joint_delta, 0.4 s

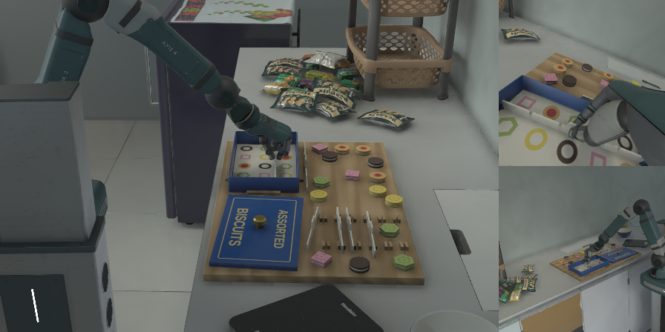R joints 74 14 122 2 33, 234 -503 52, 36 -5 -93, -18 -98 -1, 0, tips 15 37 125, 16 53 126, 6 45 64. Torso joints 535. Base. Camera -1314 -429 783, 90 0 -44, -1 -100 -1

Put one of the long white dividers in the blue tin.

R500500500499500510t500492500i499511500m500498503 B500500500
